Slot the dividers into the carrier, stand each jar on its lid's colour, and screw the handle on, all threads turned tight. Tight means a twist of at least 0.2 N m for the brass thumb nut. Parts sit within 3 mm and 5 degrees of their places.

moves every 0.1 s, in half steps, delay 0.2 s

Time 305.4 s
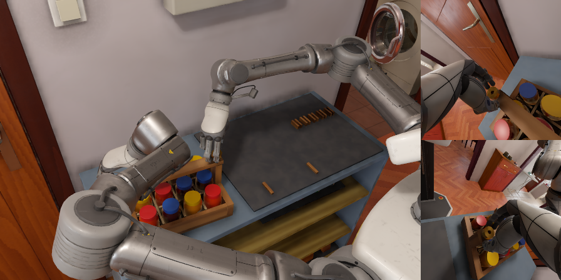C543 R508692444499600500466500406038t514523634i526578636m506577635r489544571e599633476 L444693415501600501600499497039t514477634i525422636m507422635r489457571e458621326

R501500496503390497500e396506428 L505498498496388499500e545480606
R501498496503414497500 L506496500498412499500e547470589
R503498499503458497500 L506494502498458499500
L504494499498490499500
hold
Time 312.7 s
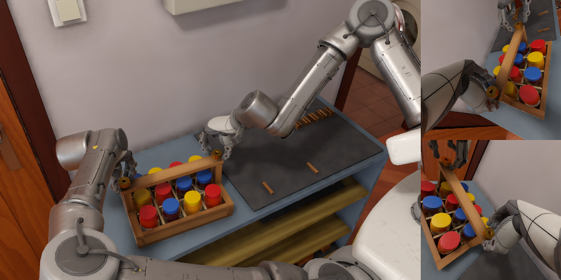C543 R508693443501600501414500551038t514524634i526578636m507578635r489544571e602600463 L444694415500600498474498404038t514476634i526422636m507422635r489456570e457623310

R502500501497430501500e504474484 L506496500502430501500
R500500500497432501500e473444450 L506496500502430501500
R497496501499448502500e492500497 L504498499502444501500
R499494504501464503500e517552542 L503498499504460501500
R509500505500468500500 L505498504502468501500
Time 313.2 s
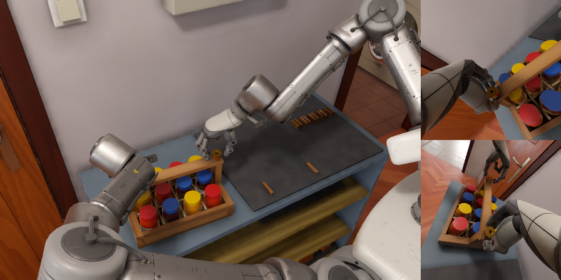C543 R508694443501600500401501487038t514524634i526578636m507578635r489544571e605595462 L444693415500600499540499408038t514476634i526422636m507422635r489457571e460615307

R506498502500470500500 L505496504500470500500
R504498495500470500500 L503496499500470500500e500494523
R503498497500470500500 L501498496500470500500
R503498499500470500500 L503498499499472502500
R503500499501454498500 L504500501498454499500
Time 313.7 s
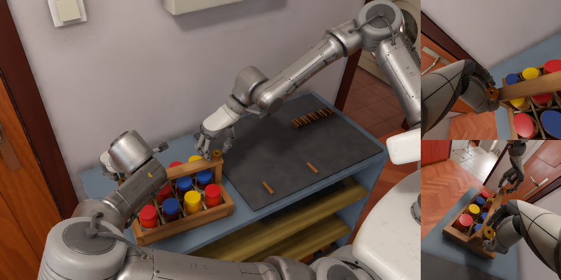C543 R508693444500600500410500457038t514524634i526578636m507578635r489544571e609607471 L444693415500600500568500426038t514476634i526422636m507422635r489457571e460615310

R504500499501426498500e468596523 L504498501498424499500e506490570
R504500501500404500500 L504500501500402500500
R502500501498394499500e419584490 L504498501499392502500e520484609
R501500498498392499500 L503496499497390501500
R501498496501390498500e394544453 L503496499497390501500e531496615
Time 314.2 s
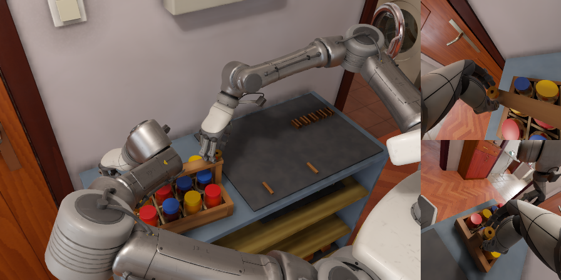C543 R508693444500600501446501416038t514524634i526578636m507578635r489544571e604628477 L444693415501600501597499475038t514476634i526422636m507422635r489457571e461613323

R503500497503390499500 L504498499498388499500
R501498498503392499500e397518433 L504496499498388499500
R501498498503412497500 L504498499496410499500
R501498498503454497500 L506498500496454499500
hold
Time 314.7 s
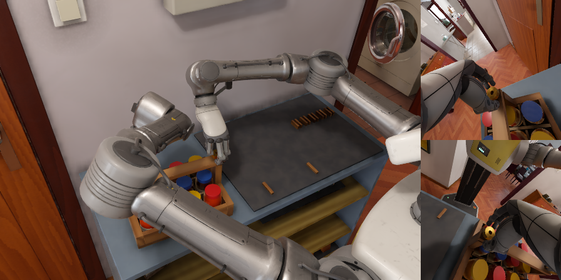C543 R508693444498600499534500406038t514524634i526578636m507578635r489544571e580639466 L444693415500600502578499562038t514476634i526422636m507422635r489457571e467612348

R504498499503498499500
L503496499499500502500
hold
L503498499500500500500
R504498499502502501500t500503500i500495499m500497500 L503498499t501497500i500505500m500503500
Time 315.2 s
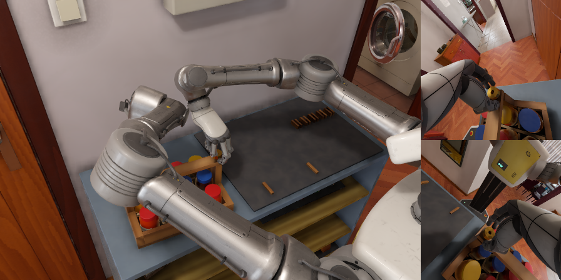C543 R508693443500600499561499421038t514524634i526578636m507578635r489544571e575639462 L444693415500600500556500583038t514476634i526422636m507422635r489457571e469613353

R504498499t501506500i500491499m500494500 L503498499500502500500t501493500i500508500m500507500
R504498499500506500500t501509500i500489500m500491500 L503498499500506500500t502491500i500511500m500509500
R503498499500510500500t502510500i500493500m500490500 L502498501500510500500t502489500i499507499m500511500
R502498501500524500500t500501500i499500500m500501500 L502498501500522500500t500502500i499502499m500505500
R502500501500544500500t500506498i498498498m500500498r500500498e529496521 L503498499500544500500t500497499i499505499m500501499e494492476
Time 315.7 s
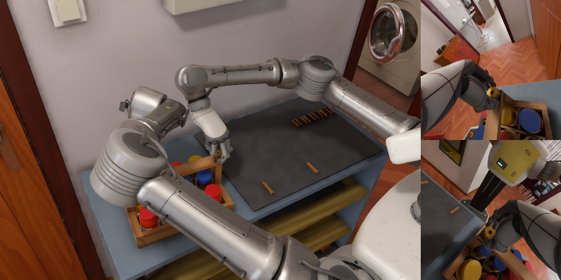C543 R508693444500600500559500419027t515529634i526571636m507572635r489544571e575639462 L444693415500600500557500582027t515472634i526430636m507428635r489457571e469613353

R502500501499568502500t501510496i498495497m499497497r500500497 L503500499500568500500t501491497i499507498m500502498r500500499
R504498499501590503500t500509497i499495498r500500497e573488550 L504498499502592501500t501486497i499508498m499504498r500500497
R504498499499602502500t500509498i499493499m500495499r500500497 L504498499502606501500t501484496i499509498m499505498
R503498499499608502500t500509498i499494499m500496499r500500497e593466544 L503498499502610501500t501486497r500500497e475504406
R503498499499610502500t500510498i499493499m500495499r500500497 L503498499503610499500t501487497m500506498r500500497
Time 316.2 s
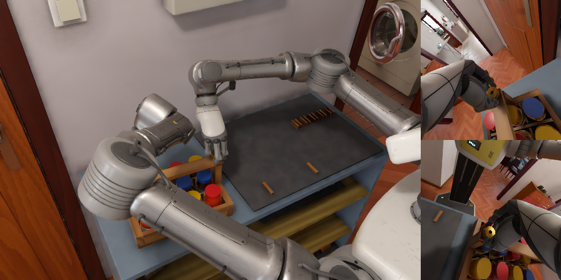C543 R508693444500600501522500403025t515530634i526571635m507572634r489544569e586637470 L444693415500600499585500553024t515472634i526431636m507431635r489457570e466611343

R502498501499610502500t500511497r500500497e578426513 L504498499501612498500t501487497i498510497r500500497
R502498501499600504500t500511497r500501497 L503498499502602501500t501487497r500500497
R502498501501578504500t500512497r500501497e530408477 L503498497503582499500t500487497r500499497
R502498501501562504500t500512497i499494498m500497499 L503498499503566499500t500487497r500499497
R500498500501558503500t500512497r500501498 L503498499503560499500t500488497e501502468
